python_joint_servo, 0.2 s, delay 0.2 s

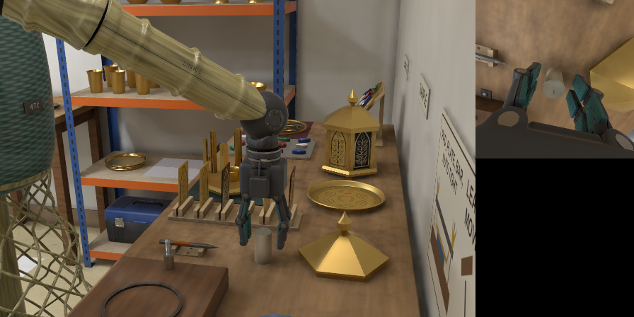R joints 114 23 45 88 -63 -58 -50, 831 -113 56, 0 -1 -100, 99 15 0, 57. Torso joints 627. Base. Camera 1130 -951 502, -37 88 -31, 93 38 -2
arm.servo_j([1.982, 0.399, 0.781, 1.532, -1.100, -1.021, -0.877])
arm.gripper.move(0.057)
torso.move(0.627)
base.move(0.000, 0.000, 0.000)

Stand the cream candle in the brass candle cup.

arm.servo_j([1.984, 0.395, 0.776, 1.534, -1.105, -1.019, -0.871])
arm.gripper.move(0.028)
